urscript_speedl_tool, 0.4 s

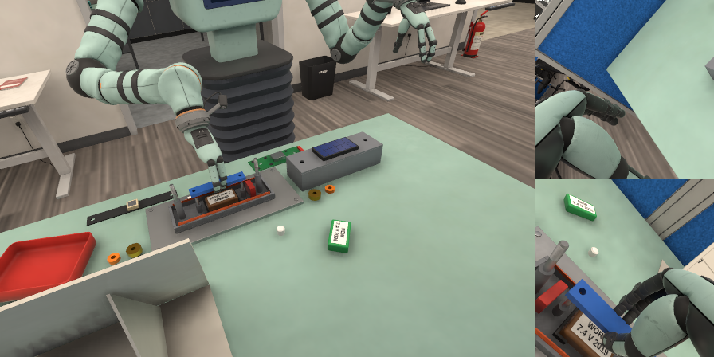R -136 370 493, 0 100 0, 40 0 -92, 18, tips 13 24 104, 18 55 105, 3 55 105. L 339 239 798, 0 100 0, -40 0 92, 81, tips 13 10 103, 18 -89 104, 3 -90 105. Base. Camera 1293, -5 60 80, 100 9 0

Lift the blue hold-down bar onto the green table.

speedl(in_tool([-0.003, 0.102, -0.028, 0.00, 0.00, 0.00]), a=5) # right
rq_move(245) # right
set_thumb([0.000, 0.011, -0.003]) # right
set_index([-0.002, -0.011, -0.002]) # right
set_middle([0.000, -0.006, 0.000]) # right
speedl(in_tool([0.000, 0.000, 0.000, 0.00, 0.00, 0.00]), a=5) # left
rq_move(0) # left
set_thumb([0.000, 0.000, 0.000]) # left
set_index([0.000, 0.000, 0.000]) # left
set_middle([0.000, 0.000, 0.000]) # left
set_base([0.000, 0.000, 0.000])
